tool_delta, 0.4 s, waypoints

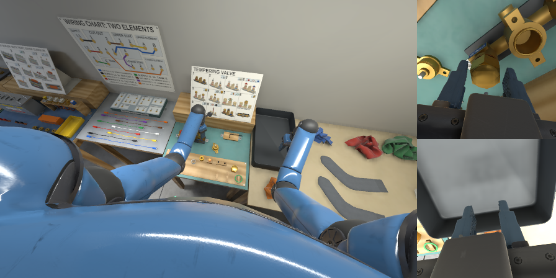R 448 741 357, 0 100 0, 98 0 -19, 36. L -55 800 503, 0 100 0, -52 0 86, 52. Base. Head 11 60. Camera 882, 0 87 50, 100 0 0

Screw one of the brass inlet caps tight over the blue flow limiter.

L500500500500500469500 B500500500 E500500
